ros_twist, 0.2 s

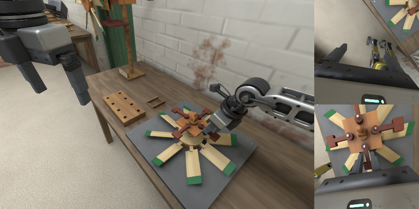R 506 -34 144, 16 30 -94, 87 -49 0, 22. L 278 294 376, 0 0 -100, 0 -100 0, 110. Base. Camera 121 29 537, 73 26 -63, 34 -94 0

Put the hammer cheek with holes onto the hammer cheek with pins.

right_twist: {linear: {x: -0.009, y: -0.031, z: 0.075}, angular: {x: -0.01, y: 0.02, z: -0.02}}
right_gripper: {position: 0.022}
left_twist: {linear: {x: 0.000, y: 0.000, z: 0.000}, angular: {x: 0.00, y: 0.00, z: 0.00}}
left_gripper: {position: 0.110}
cmd_vel: {linear: {x: 0.000, y: 0.000}, angular: {z: 0.00}}
